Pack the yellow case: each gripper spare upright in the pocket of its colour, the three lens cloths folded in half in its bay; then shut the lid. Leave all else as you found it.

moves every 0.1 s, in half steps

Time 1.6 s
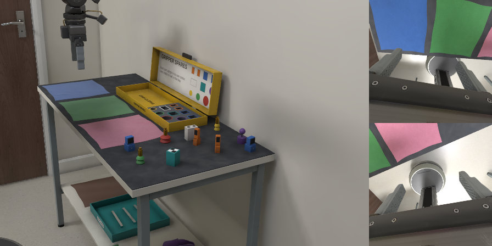C521 R415587606500600500534500406110e379487556 L392586728500600500534500406110e330509731

hold
B505500503
B516500511
B531501521
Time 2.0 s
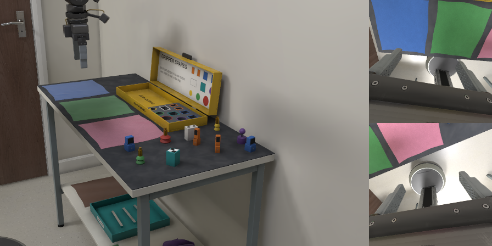C521 R418586610501600501536500407110e382487558 L393585731501600501536500407110e331509733

L508506506 B544501530
B553502535
R506504506 B555502537
B553502535
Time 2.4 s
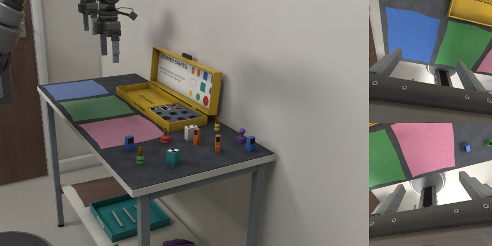C521 R439587634500600500546500411110e407487576 L401586751500600500546500411110e337509745

B547501530
B535501523
B521500515
R496496494
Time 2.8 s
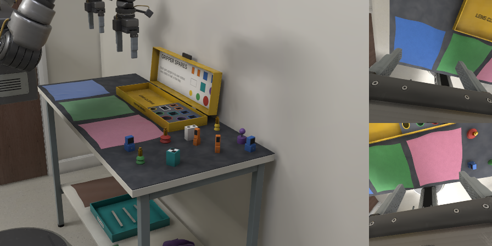C521 R450587648500600500551500414110e423487591 L405586763500600500551500414110e342509754

hold
hold
hold
hold
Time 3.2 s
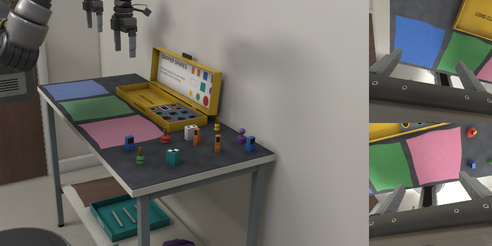C521 R449586646500600500551500414110e423487591 L403585762500600500551500414110e341509753

hold
L500500500
R496498498
hold
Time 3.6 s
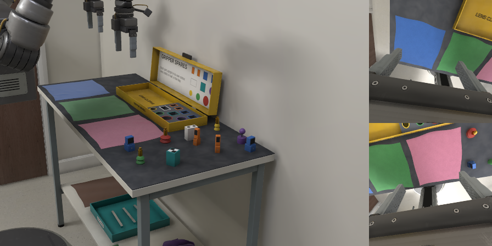C521 R449586647500600500551500414110e423487591 L404586762500600500551500414110e342509754

hold
hold
hold
R500500498500502500500
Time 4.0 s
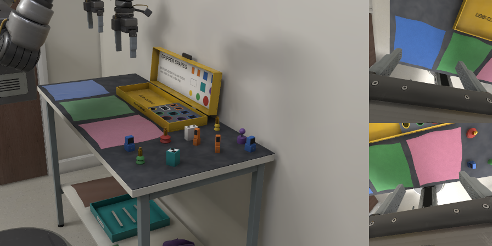C521 R449587647500600500551500414110e423487591 L404586762500600500551500414110e342509754

R500500496500508500500
R500502496502514502500
R500506496502520502500
R502508494502526504500
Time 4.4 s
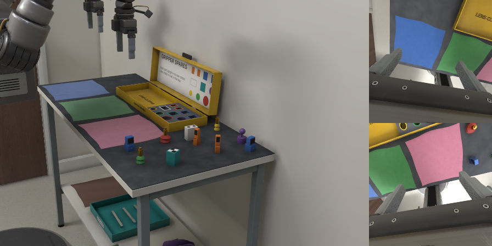C521 R449587646499600501541501409110e425487590 L404586762500600500551500414110e341509754

R502508492502532504500
R503508490504538504500
R503510488504544506500e530514472
R503512486502550508500e536518470
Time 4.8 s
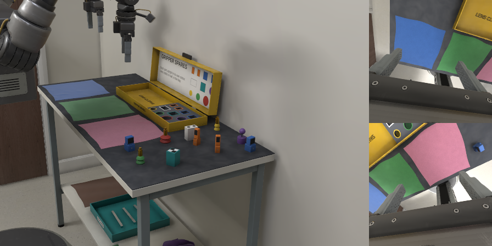C521 R450589644496600504514505401110e429490586 L404586762500600500551500414110e341509754

R503514484502556508500e536520468
R505514482501560510500e536522464
R505514482501564510500e536524462
R503516478499570512500e539528460
